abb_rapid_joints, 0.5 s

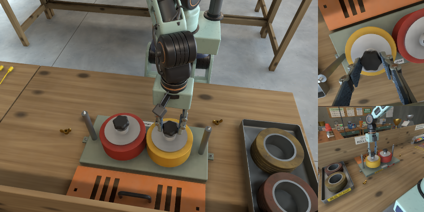R joints 35 38 48 102 -33 56 -151, 522 11 161, 0 0 -100, -3 -100 0, 46. Torso joints 388. Base. Camera 909 30 729, -63 -9 -77, -15 99 1
MoveAbsJ [34.5,37.7,48.4,101.8,-33.5,55.7,-151.0], vmax, fine, tool0;
g_MoveTo 46.4;
Set_torso [387.6];
Set_base [0.0,0.0,0.0];

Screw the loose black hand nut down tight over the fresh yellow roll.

MoveAbsJ [24.6,32.5,33.6,101.9,-21.8,51.8,-96.9], vmax, fine, tool0;
g_MoveTo 35.9;
Set_base [0.0,0.1,0.0];
